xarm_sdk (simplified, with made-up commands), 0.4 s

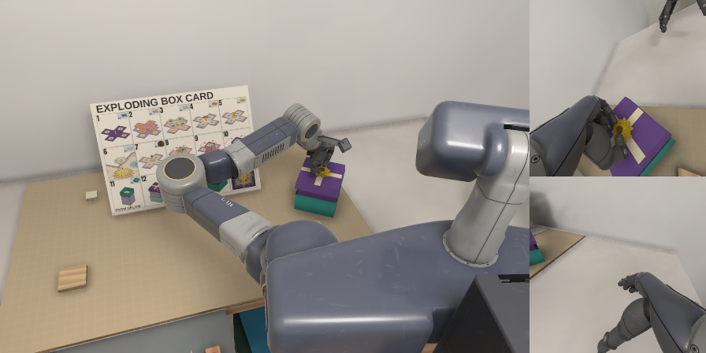R 534 -314 72, -9 49 -87, 99 17 0, 96, tips 15 -13 123, 21 106 124, 4 107 125, -13 107 121, -28 104 102. L 551 91 116, 0 0 -100, -81 58 0, 10, tips 17 -29 106, 18 -64 107, 6 -44 74, -10 -40 66, -21 -39 60. Camera -315 293 816, 77 -4 -64, -4 -100 2
right.set_servo_cartesian([533.8, -313.8, 72.4, -179.9, -30.0, 99.8])
right.set_gripper_position(850)
right.move_thumb(14.7, -12.5, 122.9)
right.move_index(21.3, 105.9, 124.1)
right.move_middle(4.0, 106.8, 125.0)
right.move_ring(-12.6, 107.0, 121.3)
right.move_little(-28.0, 104.4, 102.1)
left.set_servo_cartesian([551.1, 90.7, 115.7, -179.8, 0.1, -125.8])
left.set_gripper_position(89)
left.move_thumb(17.3, -28.9, 105.8)
left.move_index(17.7, -64.4, 106.8)
left.move_middle(6.4, -43.6, 74.2)
left.move_ring(-9.8, -40.4, 66.0)
left.move_little(-21.3, -38.9, 59.7)

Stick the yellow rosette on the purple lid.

right.set_servo_cartesian([534.2, -313.9, 72.5, -179.8, -30.0, 99.8])
right.move_thumb(14.8, -12.6, 123.0)
right.move_index(21.2, 105.8, 124.1)
right.move_middle(4.0, 106.3, 124.7)
right.move_ring(-12.6, 106.8, 121.4)
right.move_little(-28.0, 104.3, 102.2)
left.set_servo_cartesian([550.3, 91.2, 151.2, -180.3, 0.1, -125.8])
left.set_gripper_position(130)
left.move_thumb(17.3, -26.1, 106.7)
left.move_index(17.0, -67.8, 107.9)
left.move_middle(6.4, -43.6, 74.4)
left.move_ring(-9.8, -40.5, 66.3)
left.move_little(-21.1, -38.9, 59.7)
